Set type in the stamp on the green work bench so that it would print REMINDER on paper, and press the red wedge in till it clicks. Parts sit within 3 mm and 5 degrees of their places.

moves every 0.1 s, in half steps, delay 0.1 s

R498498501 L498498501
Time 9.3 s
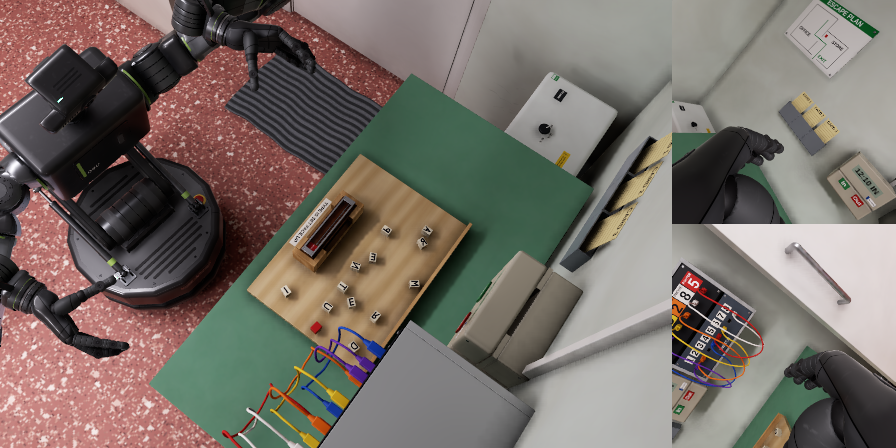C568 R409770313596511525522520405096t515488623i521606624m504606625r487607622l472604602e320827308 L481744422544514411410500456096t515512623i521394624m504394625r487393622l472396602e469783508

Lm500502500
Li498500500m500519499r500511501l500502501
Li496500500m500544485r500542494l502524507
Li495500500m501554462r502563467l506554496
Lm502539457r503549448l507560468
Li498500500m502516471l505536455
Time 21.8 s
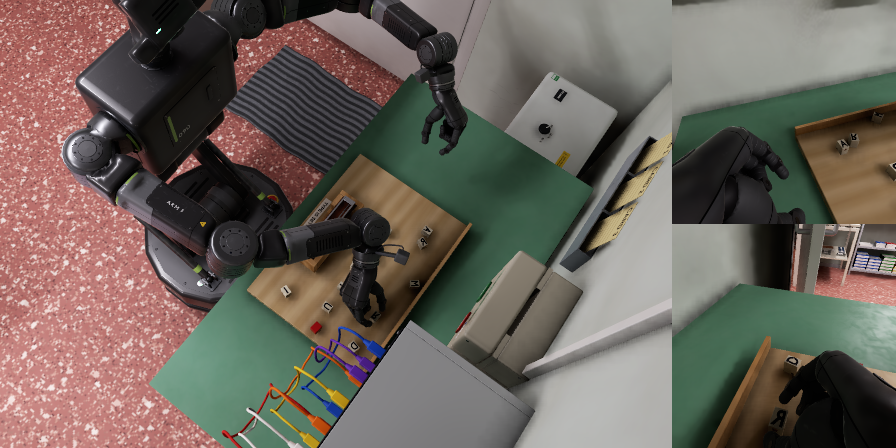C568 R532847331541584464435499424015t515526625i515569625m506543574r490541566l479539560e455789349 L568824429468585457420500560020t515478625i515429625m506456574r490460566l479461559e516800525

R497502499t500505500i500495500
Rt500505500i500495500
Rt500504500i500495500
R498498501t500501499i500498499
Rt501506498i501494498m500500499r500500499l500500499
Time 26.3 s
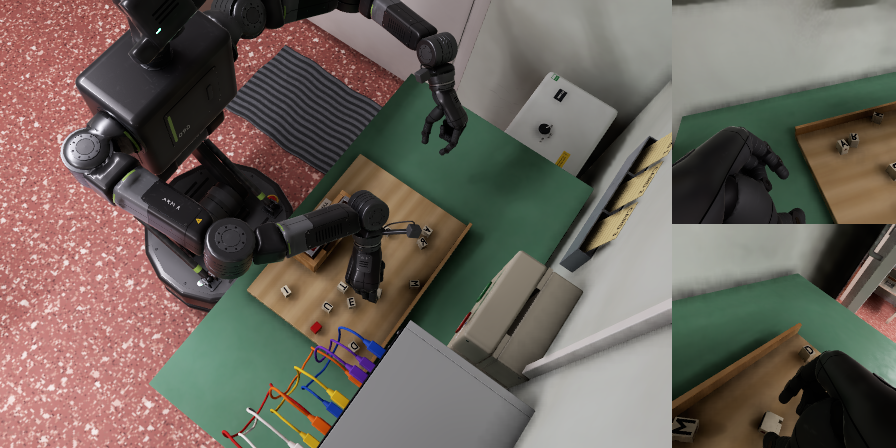C568 R533842345525597493473500404019t515523624i515571626m507544574r490540566l479539560e455780347 L568824429468585457420500560020t515478625i515429625m506456574r490460566l479461559e516800525

hold
R496502498
R496508498
R496518498
R496524498
R497526499
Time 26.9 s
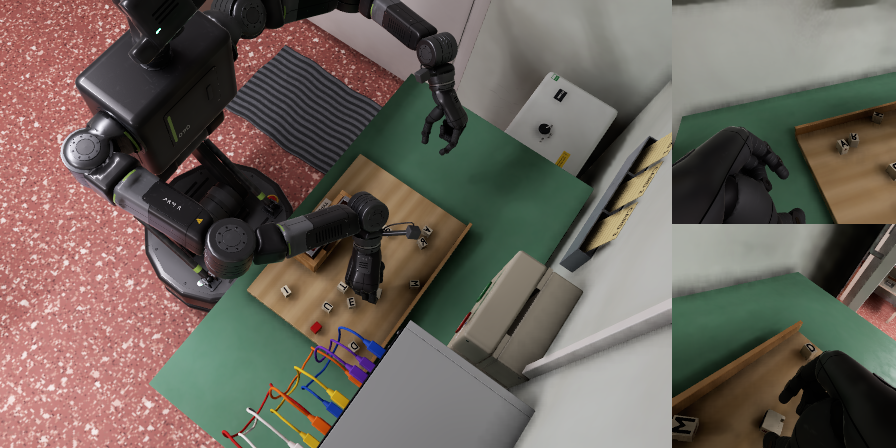C568 R533845345525597493473500404019t515523624i515571626m507544574r490540566l479539560e455782347 L568824429468585457420500560020t515478625i515429625m506456574r490460566l479461559e516800525

R497522499t500504500i500497500
R497516499t500506500i500495500
R497508499t500506500i500495500
Rt500505500i500494500
Rt500504500i500494500
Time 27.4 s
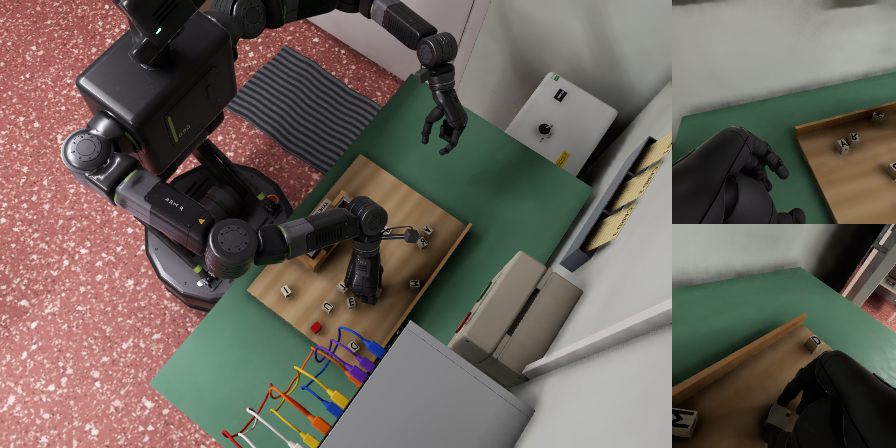C568 R533849345525597493473500404011t515529625i515566626m507544574r490540566l479539560e455784348 L568824429468585457420500560020t515478625i515429625m506456574r490460566l479461559e516800525

R497498499t500504500i500494500
Rt500503499i500496499
Rt501508497i501492497m500500498r500500498l500500498
Rt501512496i502489496m500500497r500500497l501500497
Rm500500497r500500497
R497496499500498500500t501512497i502489497m500500497r500500497l501501497
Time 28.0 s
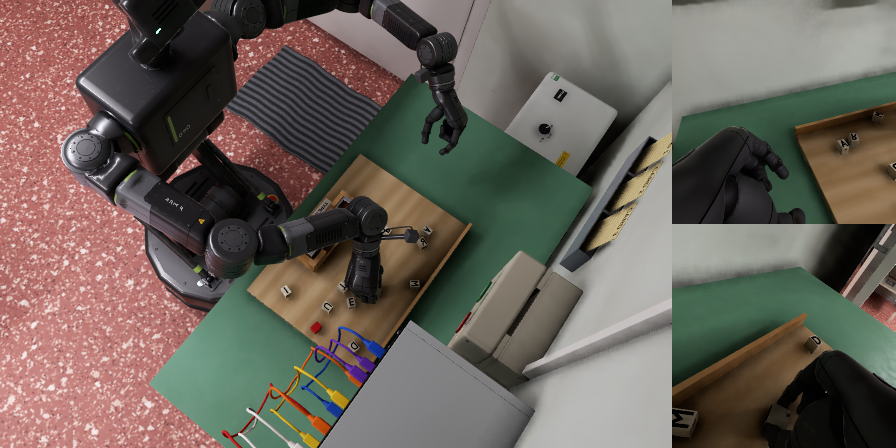C568 R533849345525597493473500404008t515530624i515562625m507544572r490540564l479539558e455784348 L568824429468585457420500560020t515478625i515429625m506456574r490460566l479461559e516800525

R497490499500496500500m500500497r500500497
R497484499500490500500m500500497r500500497l500500498
R499484498501480497500m500500497r500500497l500500498
R498486497501470497500
R498490497500462500500m500500497r500501497l500501498
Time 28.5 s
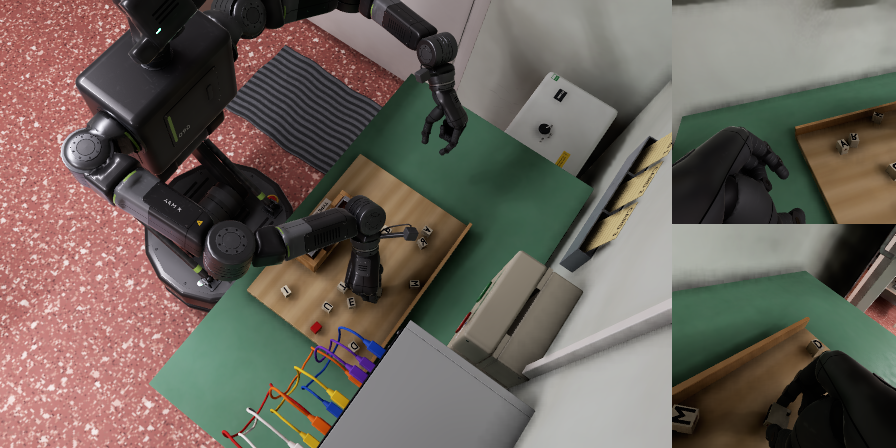C568 R533848345525597494479500402008t515531624i516563626m507544568r490540560l479540554e454782346 L568824429468585457420500560020t515478625i515429625m506456574r490460566l479461559e516800525

R500490496500460500500
R500492496500458500500m500500497l500501498
R500494496502458499500
R499496498500458500500m500501498r500501499l500501499
R501496497500458500500
